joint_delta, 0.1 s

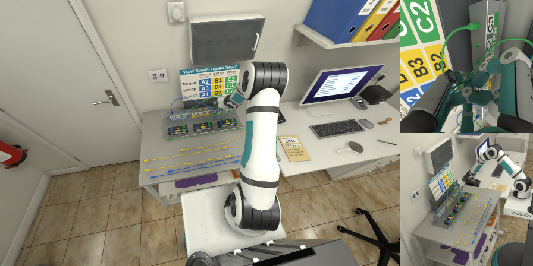R joints 15 43 100 122 16 106, 767 -125 1016, 73 5 -69, -37 87 -33, 14, tips 0 -3 144, 26 -8 108, 16 21 108, -6 14 146, 20 7 93. Torso joints 795. Base. Camera 15 172 1732, 58 -12 -81, -20 -98 0

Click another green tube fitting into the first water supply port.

R493547465510537552499t500517487i500500500m500500500r507481489l500500501 B500500500
